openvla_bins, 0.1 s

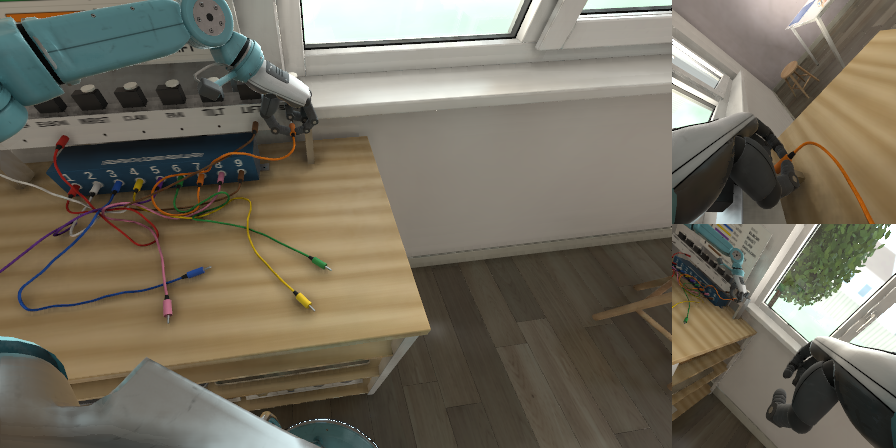R 402 35 218, -15 40 90, -26 -90 35, 10, tips 17 29 106, 18 65 107, 6 44 74. L -83 -177 560, -1 54 84, -99 11 -8, 0, tips 19 -35 106, 19 -56 108, 7 -45 63. Base. Camera 449, 0 -61 -79

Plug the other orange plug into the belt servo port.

128 128 128 128 128 128 29 128 128 128 128 128 128 128 128 128 128 128 128 128 128 128 0 128 128 128 128 128 128 128 128 128 128 128 128
